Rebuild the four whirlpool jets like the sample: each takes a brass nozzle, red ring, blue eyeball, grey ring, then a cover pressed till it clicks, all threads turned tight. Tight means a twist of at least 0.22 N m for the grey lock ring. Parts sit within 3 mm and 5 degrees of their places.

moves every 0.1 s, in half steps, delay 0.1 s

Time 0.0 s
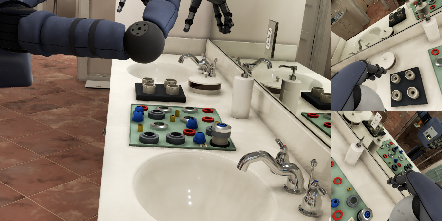C518 R533543585500600500590500543096t515488623i521606624m504606625r487607622l472604602e492545515 L478542679500600500410500457096t515512623i521394624m504394625r487393622l472396602e401526718

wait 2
Li501500500r500511501l500502501
Li502500500m501500500r500542494l502524507
Lm502500500r502564467l506554496
Li502500500r503552448l507562468
Lr502525453l504539454
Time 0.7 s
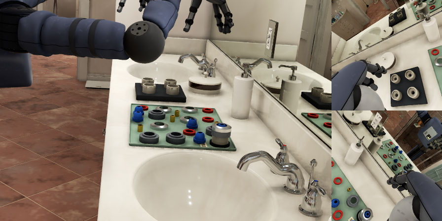C518 R533543585500600500590500543096t515488623i521606624m504606625r487607622l472604602e492545515 L478542679500600500410500457096t515512623i523395624m505394625r488436615l474421609e401526718

hold
Ll500499483
Lr500499497
Lr500500498l501501497 B501500494
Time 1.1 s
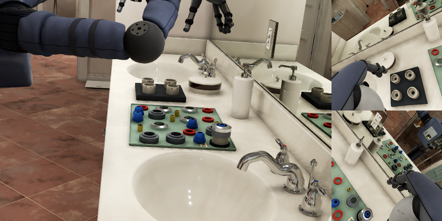C518 R533543585500600500590500543096t515488623i521606624m504606625r487607622l472604602e492545515 L478542679500600500410500457096t515512623i524395624m506394625r490460568l478461563e401526718

Lr500499499l501500499 B505500480
R500500498 L502500498l501500499 B510500462
R505502495 B514499447
R507504493 B516499440
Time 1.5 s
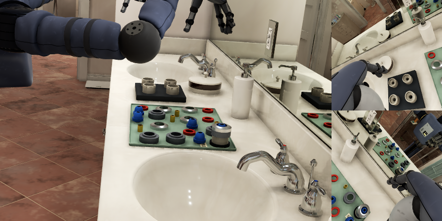C518 R533542578500600500593500538096t515488623i521606624m504606625r487607622l472604602e490545510 L484542674500600500407500462096t515512623i524395624m506394625r490460566l479461560e410526717

L505500495 B516499441
B514499449
B510500462
L493498505 B505500481
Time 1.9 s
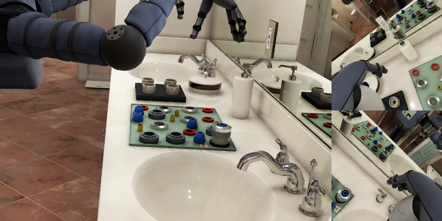C518 R537543552500600500598500521096t515488623i521606624m504606625r487607622l472604602e480545493 L505543655500600500402500479096t515512623i524395624m506394625r490460566l479461560e438526711

R497498506
R497498508 L495500505
hold
L500500500
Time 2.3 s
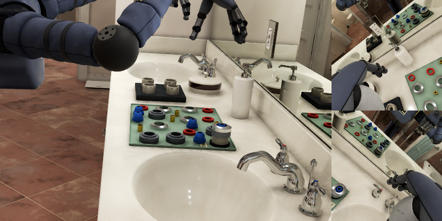C518 R536543548500600500598500518096t515488623i521606624m504606625r487607622l472604602e478545490 L508542652500600500402500482096t515512623i524395624m506394625r490460566l479461560e443526710

hold
hold
hold
hold
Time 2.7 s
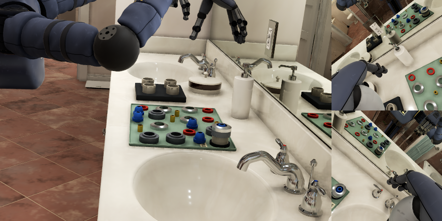C518 R536543548500600500598500518096t515488623i521606624m504606625r487607622l472604602e479545490 L508542652500600500402500482096t515512623i524395624m506394625r490460566l479461560e443526710

R486500486500502500500e485496480 L503520496t500495501i500509501m500506500
R470500468500504500500e469488461 L507544491t500488501i500515501m500512500
R461500450500506500500e460494452 L512568486500502500500i500514500m500512500
R453500443500508500500e456502452 L515588480500504500500t500487500i500511500m500512500
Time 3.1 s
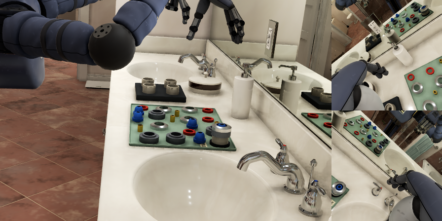C518 R533543545500600500599500517096t515488623i521606624m504606625r487607622l472604602e475544486 L509547651500600500402500482091t515507624i524403626m506399625r490460566l479461560e443528710

R446500440500508500500e447504446 L517608478500506500500t500487500i500512500m500512500
R442500435500508502500 L519622476500506500500t500486500i500513500m500512500
R441498431500510502500 L522624475500504500500t500487500i500512500m500512500
R439500429500510500500 L522626473500504500500t500489500i500512500m500512500
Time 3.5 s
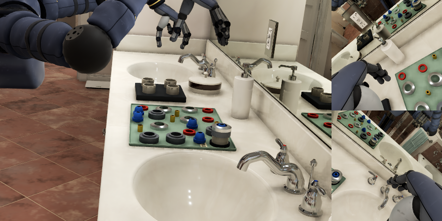C518 R522543532500600500599500511096t515488623i521606624m504606625r487607622l472604602e464544475 L513569647500600500401500486059t515491624i524419625m506415625r490460566l479461560e446538710

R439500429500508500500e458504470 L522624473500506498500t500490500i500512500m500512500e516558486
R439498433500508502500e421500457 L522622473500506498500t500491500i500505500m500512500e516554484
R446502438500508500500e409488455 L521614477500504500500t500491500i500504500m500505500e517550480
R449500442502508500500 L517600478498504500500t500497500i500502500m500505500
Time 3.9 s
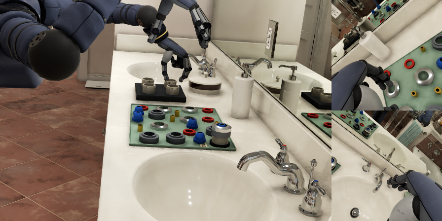C518 R509543517500600499600500504096t515488623i521606624m504606625r487607622l472604602e449545465 L518596641500600501401500489032t515478624i524433625m506430625r490460566l479461560e450551707

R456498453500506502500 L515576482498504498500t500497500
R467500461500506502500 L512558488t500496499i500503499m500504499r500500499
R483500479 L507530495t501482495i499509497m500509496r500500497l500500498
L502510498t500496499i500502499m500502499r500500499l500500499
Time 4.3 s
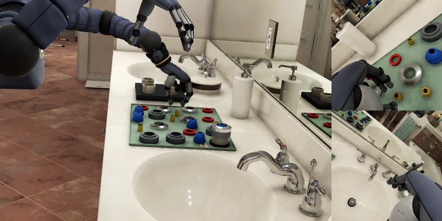C518 R500543506500600500600500499096t515488623i521606624m504606625r487607622l472604602e434544459 L521614637500600500400500492023t515473624i524435625m506435625r490460566l479461560e452560703

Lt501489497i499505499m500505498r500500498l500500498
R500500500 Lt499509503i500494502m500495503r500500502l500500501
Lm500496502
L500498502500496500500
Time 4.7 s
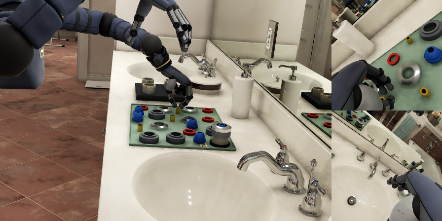C518 R499543505500600500600500498096t515488623i521606624m504606625r487607622l472604602e433544459 L521615637500600500400500492008t516463622i523440624m506439623r490460564l479461558e452561703

L502496514500470500500
L504496527500442500500
L507500533500426500500e524502469
L508500531502426500500
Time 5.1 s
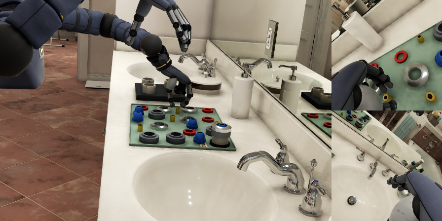C518 R499543505500600500600500498096t515488623i521606624m504606625r487607622l472604602e432544459 L522615639500600500404500471022t515472625i523434625m506435625r490460566l478461559e454562701

L505500521502452500500
hold
hold
hold
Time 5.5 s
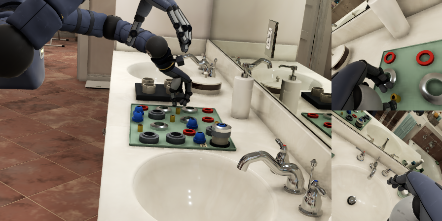C518 R499543505500600500600500498096t515488623i521606624m504606625r487607622l472604602e433544459 L523615644500600500421500439022t515472625i523434625m506435625r490460566l478461559e458562696

hold
L500512500
L500524500
L498524500
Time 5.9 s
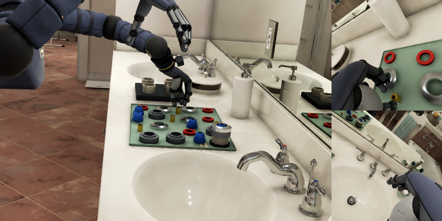C518 R499543505500600500600500498096t515488623i521606624m504606625r487607622l472604602e433544459 L523616644500600500420500439022t515472625i523434625m506435625r490460566l478461559e457563696

L498516500
L500508500
hold
L500500500
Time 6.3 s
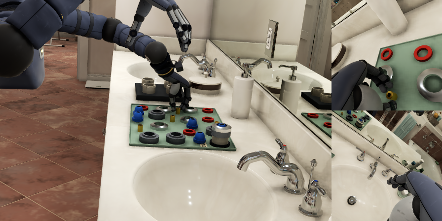C518 R499543505500600500600500498096t515488623i521606624m504606625r487607622l472604602e433544459 L522620644500600500420500439022t515472625i523434625m506435625r490460566l478461559e457565696

hold
Lt500494500i500504500m500504500
Li500505500m500505500
Lt500494500i500505500m500505500
Lt500494500i500505500m500505500
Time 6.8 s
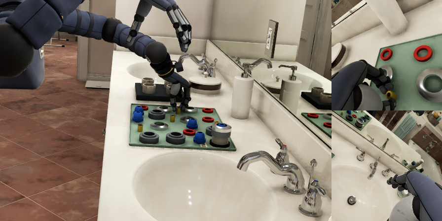C518 R499543505500600500600500498096t515488623i521606624m504606625r487607622l472604602e433544459 L522620644500600500420500439014t515467625i523438626m506439625r490460566l478461559e457565696

Lt500494500i500505500m500505500
Lt500500499i500506500m500501500
Lt501495498i500502499m500502499r500500499
Lt501489496i499503498m500503498r500500497l501500498
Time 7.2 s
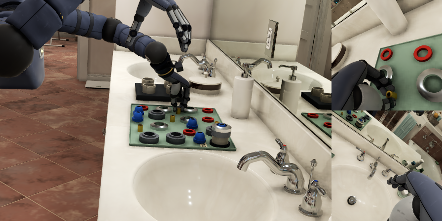C518 R499543505500600500600500498096t515488623i521606624m504606625r487607622l472604602e433544459 L522620644500600500420500439010t515466625i524442626m506441626r490460566l478461559e457565696

L500498502t502487496m500504498
L497488506t501490497m500503498r500500497l501500497
L494476515t500492498m500504498r500500497
L485468536500502500500i499505498l501500498
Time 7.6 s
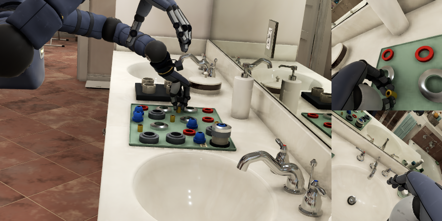C518 R499543505500600500600500498096t515488623i521606624m504606625r487607622l472604602e433544459 L522618645500600500420500439008t515464624i524440626m506441625r490460563l479461557e457564696

L476466559500504500500r500500497l500500498e460472557
L466466586500506500500t500491497l500500498
L459466603500508500500r500499497l500500498
L454470611500508502500r500499497l500499498
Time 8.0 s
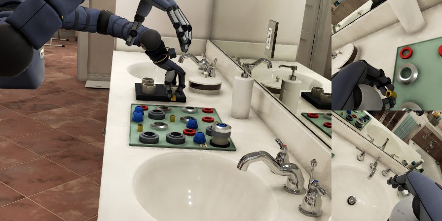C518 R499543505500600500600500498096t515488623i521606624m504606625r487607622l472604602e432544459 L516611659500600500418500442008t515464624i523441625m506441625r490460560l479461554e449559707

L454472611500508502500l500499498
L454476611500508500500m500505498r500499498l500499498e396476562
L456478611500508500500t501490497i499505499e394476554
L456482611500508500500r500499499l500499499e391478545
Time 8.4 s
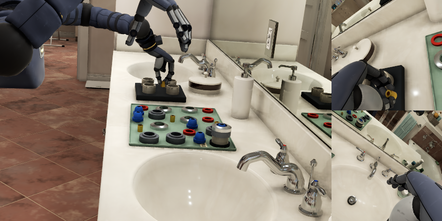C518 R499543505500600500600500498096t515488623i521606624m504606625r487607622l472604602e432544459 L507605683500600500415500447008t515464624i524441625m506441625r490459557l478459552e427555723

L456488611500508500500r499499499
L459494603500506500500t501489497i499506498
L463500592500506500500r500499499
L472510569
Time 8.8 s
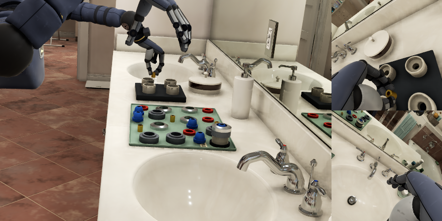C518 R499543505500600500600500498096t515488623i521606624m504606625r487607622l472604602e432544459 L498603706500600500412500452008t515464624i524441626m506441625r490458556l478459551e405551731

L481516548500502500500
L491512523500502500500
hold
hold
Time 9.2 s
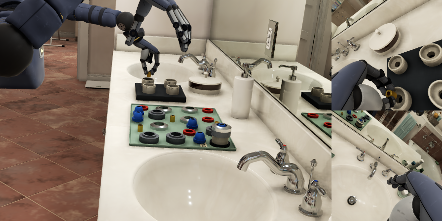C518 R499543505500600500600500498096t515488623i521606624m504606625r487607622l472604602e432544459 L494605715500600500411500454007t515464625i524441625m506441625r490457556l478459551e396551732

hold
L498510498
L494522497
L496524497
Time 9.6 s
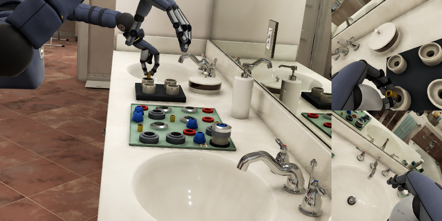C518 R499543505500600500600500498096t515488623i521606624m504606625r487607622l472604602e432544459 L494607715500600500411500454007t515464625i524441625m506441625r490457556l478459551e396551732

L498516500
L500510500
L500506500
L500504500
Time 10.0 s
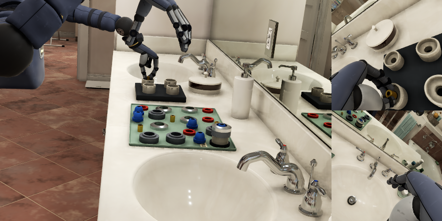C518 R499543505500600500600500498096t515488623i521606624m504606625r487607622l472604602e432544459 L493610715500600500411500454007t515464625i524441625m506441625r490457556l478459551e396552732

hold
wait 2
Lt500495498i500503499m500503499
L500498500500502500500t500499500i500501500m500501500
Lt500502500i500498500m500498500
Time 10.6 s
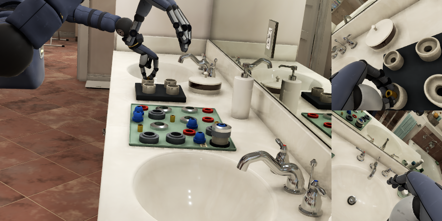C518 R499543505500600500600500498096t515488623i521606624m504606625r487607622l472604602e432544459 L493611715500600500411500454008t515464625i524441625m506441625r490457556l478459551e396552732

Lt500502500i500497500m500497500
L500500500500502500500t500503500i500496500m500496500
L500498500
Lt500504500m500496500
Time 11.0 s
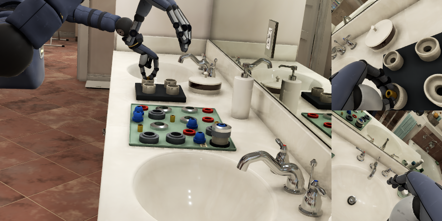C518 R499543505500600500600500498096t515488623i521606624m504606625r487607622l472604602e432544459 L493611715500600500411500455011t515465624i524439625m506440625r490457556l478459551e396552732

L500496500t500504500i500498500
L500492500500502500500t500504500m500497500
L500486498m500500501
L508484483500502500500i500501500m500501500r500500501l500500501
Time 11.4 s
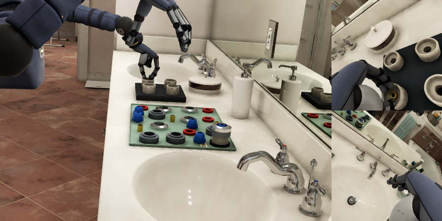C518 R499543505500600500600500498096t515488623i521606624m504606625r487607622l472604602e432544459 L493610715500600500410500456017t515468624i524436625m506436625r490457556l478459551e395551732

L519484464t501500500m500502500r500500503
L535488440500506500500t500499500r500501504l501502505
L547494422500510500500i500501500r500502507l500501503e570506490
L558500403500512500500r500501504l501503504e589506482
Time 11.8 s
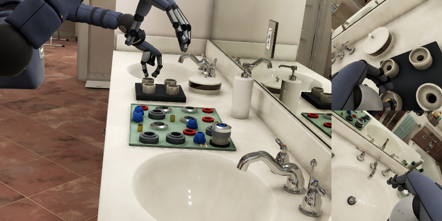C518 R499543505500600500600500498096t515488623i521606624m504606625r487607622l472604602e432544459 L497606707500600500409500458017t515470624i524437625m506437625r490458558l478459553e401552731

L564502392500512500500r499499503l501502503e603510472
L566506386500512500500r500500502e608512463
L566508386500514500500r500500502
L566508386500514500500l500499501
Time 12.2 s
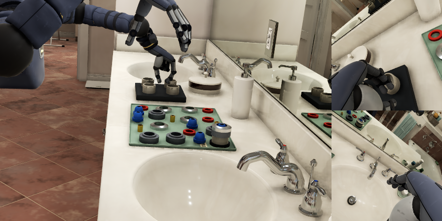C518 R499543505500600500600500498096t515488623i521606624m504606625r487607622l472604602e433544459 L511607685500600500406500466016t515469624i524438625m506438625r490458563l479462557e422554726

L566508386500514500500r500500502
L564510386500514500500r500501501l500499501e595510428
L564512386500514498500r500501501l500500501e587508423
L566512386500514498500l500500501e580508418
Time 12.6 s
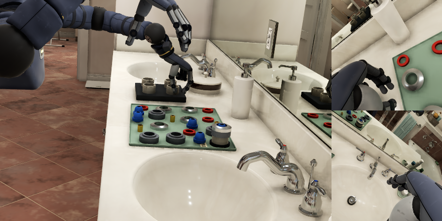C518 R499543505500600500600500498096t515488623i521606624m504606625r487607622l472604602e433544459 L525609660499600500403499476016t515469624i524438625m506438625r490459565l479461559e444557712

L566512386498514498500e573510413
L566510388498512500500
L564512390500512500500
L559512397500512498500
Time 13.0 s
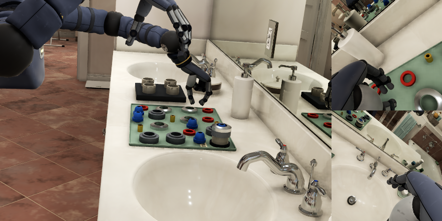C518 R499543505500600500600500498096t515488623i521606624m504606625r487607622l472604602e432544459 L540611636499600500401499486016t515469624i524438625m506438625r490460566l478461559e460559693

L553512408500512498500
L542510429500510498500e527504423
L529508452500506498500e516500446
L515504478e508502471
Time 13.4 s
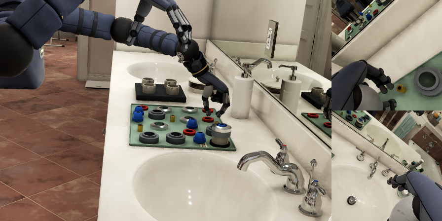C518 R499543505500600500600500498096t515488623i521606624m504606625r487607622l472604602e432544459 L551614616499600500400499495016t515469624i524438625m506438625r490460566l479461559e469561672

L505502495e499500496
hold
hold
hold
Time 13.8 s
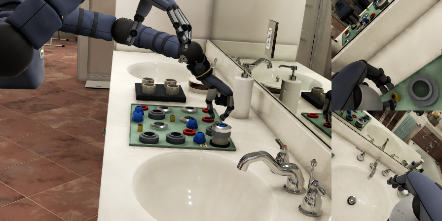C518 R499543505500600500600500498096t515488623i521606624m504606625r487607622l472604602e432544459 L553615613500600500400500496016t515469624i524438625m506438625r490460566l479461559e470561669

hold
L500512500t500503500i500497500m500497500
L500524502
L500526502
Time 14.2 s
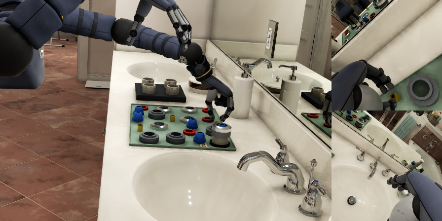C518 R499543505500600500600500498096t515488623i521606624m504606625r487607622l472604602e432544459 L553616613500600500400500496019t515470624i524436625m506436625r490460566l479461559e470561669

L500518500
L500508500
hold
hold
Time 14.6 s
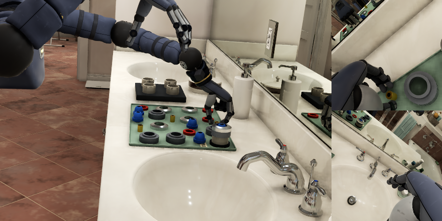C518 R499543505500600500600500498096t515488623i521606624m504606625r487607622l472604602e432544459 L553620613500600500400500496022t515472624i524435625m506435625r490460566l479461559e470563668

hold
L500500500t500495500i500504500m500504500
Li500505500m500505500
Lt500495500i500505500m500505500
Lt500496500i500506500m500505500
Lt500496500i500505500m500505500
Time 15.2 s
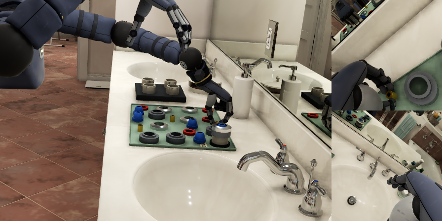C518 R499543505500600500600500498096t515488623i521606624m504606625r487607622l472604602e432544459 L553620613500600500400500496013t515467624i524439625m506439625r490460566l479461559e470563668

Lt500496500i500506500m500505500
Lt500498499i499502499m500501499
Lt501493498i499503499m500501499r500500499l500500499
Lt501488496i499504498m500503498r500500497l501500497
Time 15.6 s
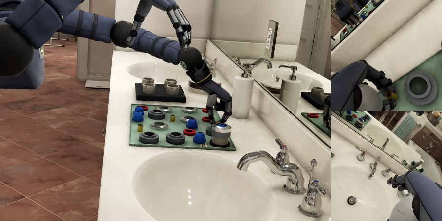C518 R499543505500600500600500498096t515488623i521606624m504606625r487607622l472604602e432544459 L553620613500600500400500496009t515467625i524443626m506443626r490460566l479461559e470563668

Lt502487496i499505498m500505498
L500498502i499506498r500500497l501499497
L497488508i498507498m500506498r500500497l501499497
L493476519t501489497
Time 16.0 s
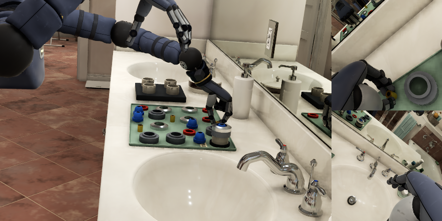C518 R499543505500600500600500498096t515488623i521606624m504606625r487607622l472604602e432544459 L553620613500600500400500496007t515465624i524442626m506442625r490460563l479461556e470563668

L484470542500496500500r500500497l500500498
L476470567500492500500r500500497l500500498
L469470593498490500500e470482587
L462472612498490500500e458480599
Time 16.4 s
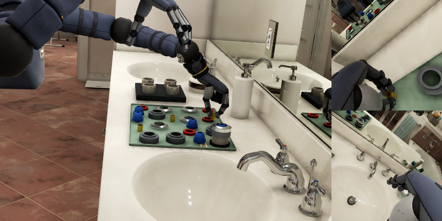C518 R499543505500600500600500498096t515488623i521606624m504606625r487607622l472604602e432544459 L550614621500600500400500493007t515465624i524443626m507443625r490460559l479460554e468561677

L457476621500488502500t501488496r499499498l500499499e450480598
L457480621500488502500
L459484620500488502500
L459486620500488500500r500499499l500499499
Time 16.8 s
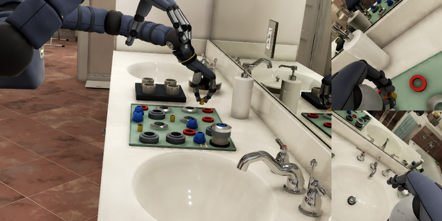C518 R499543505500600500600500498096t515488623i521606624m504606625r487607622l472604602e432544459 L541609646500600500401500484007t515465624i524443626m507443625r490459557l479459552e457557698

L457488619502488500500e432488571
L457488621500488502500e428486565
L459488621500488502500r500498499e429488557
L459492621500488500500e426488552
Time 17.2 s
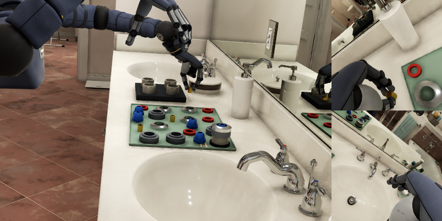C518 R499543505500600500600500498096t515488623i521606624m504606625r487607622l472604602e432544459 L532606672500600500403500475007t515465624i524443626m507443626r490458556l478458551e442556714

L459494620500488500500
L459494620500488500500
L460498612500488502500
L466500598502490500500
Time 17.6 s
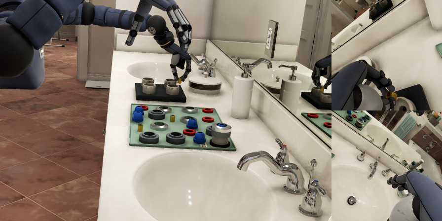C518 R499543505500600500600500498096t515488623i521606624m504606625r487607622l472604602e433544459 L523605698500600499406500467007t515465624i524443626m507443626r490457556l478458551e426554724

L473506575502492500500
L480508554500494500500
L490504529
hold
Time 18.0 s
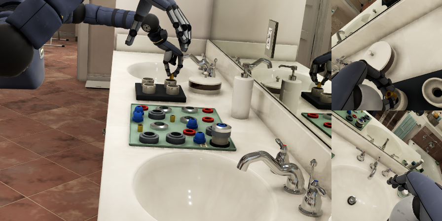C518 R499543505500600500600500498096t515488623i521606624m504606625r487607622l472604602e433544459 L517606715500600500408500461007t515465624i524443626m507443626r490457556l478458551e416554728

hold
hold
L500510498
L500520498
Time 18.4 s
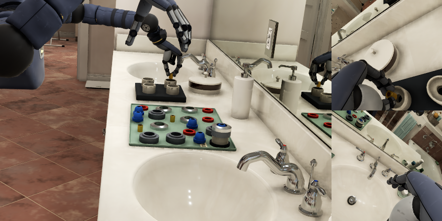C518 R499543505500600500600500498096t515488623i521606624m504606625r487607622l472604602e433544459 L517606717500600500408500461007t515465624i524443626m507443626r490457556l478458551e416554728

L500524500
L500518500
L500510500
L500506500
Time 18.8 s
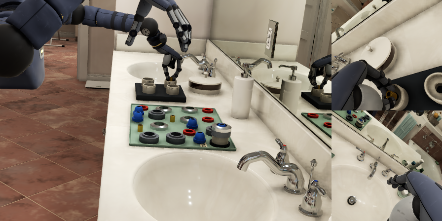C518 R499543505500600500600500498096t515488623i521606624m504606625r487607622l472604602e433544459 L517610717500600500408500461007t515465624i524443626m507443626r490457556l478458551e416555728

hold
hold
hold
Lt500494499i500503499m500503499
Lt500501500i500501500m500501500
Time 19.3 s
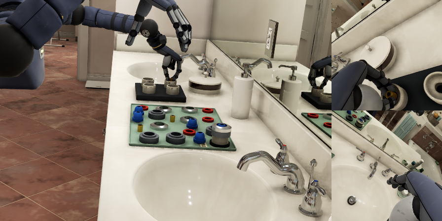C518 R499543505500600500600500498096t515488623i521606624m504606625r487607622l472604602e433544459 L517611717500600500408500461007t515465624i524443626m507443626r490457556l478458551e416555728

L500500498500502500500t500501500i500498500m500498500
Lt500502500i499497500m500497500
Lt500503500i500495500m500496500
L500498500i500496500m500496500
